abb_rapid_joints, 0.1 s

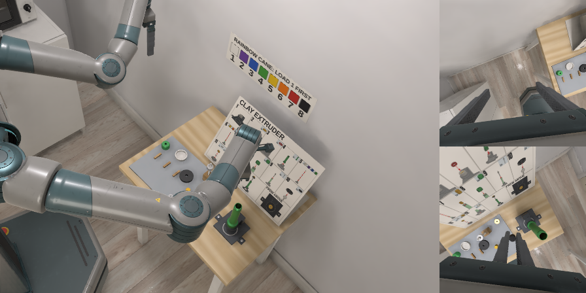R joints 79 42 -89 75 -97 82 -119, 705 -344 202, 0 0 -100, -45 -89 0, 17. L joints 66 -24 51 87 -64 -116 -50, 675 308 310, 0 0 -100, 0 -100 0, 128. Torso joints 806. Base. Camera 146 -857 1434, 39 44 -81, 85 -51 13
T_ROB_R: MoveAbsJ [78.9,41.8,-88.8,75.1,-96.5,81.6,-119.5], vmax, fine, tool0;
T_ROB_R: g_MoveTo 17.2;
T_ROB_L: MoveAbsJ [66.4,-23.5,50.8,86.9,-64.1,-115.6,-49.7], vmax, fine, tool0;
T_ROB_L: g_MoveTo 128.0;
Set_torso [805.8];
Set_base [0.0,0.0,0.0];

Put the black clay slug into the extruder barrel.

T_ROB_R: MoveAbsJ [80.8,46.9,-88.3,75.4,-95.2,83.6,-130.9], vmax, fine, tool0;
T_ROB_R: g_MoveTo 14.2;
